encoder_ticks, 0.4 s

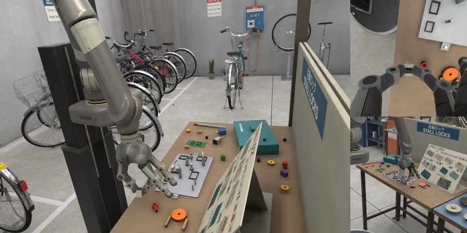R joints 57 31 24 133 -43 24 -23, 377 -224 72, 2 -2 -100, 97 26 2, 11, tips 0 -19 176, 30 110 168, 0 16 178, -30 111 168. Torso joints 852. Base. Camera 857 -758 599, -47 80 -38, 88 47 -10
2701,2399,2320,3563,1559,2316,1791,11,0,-19,176,30,110,168,0,16,178,-30,111,168,852,0,0,2048

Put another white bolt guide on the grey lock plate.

2825,2380,2568,3615,1589,2411,1463,0,0,-14,174,30,98,175,0,6,174,-30,109,169,852,0,0,2048
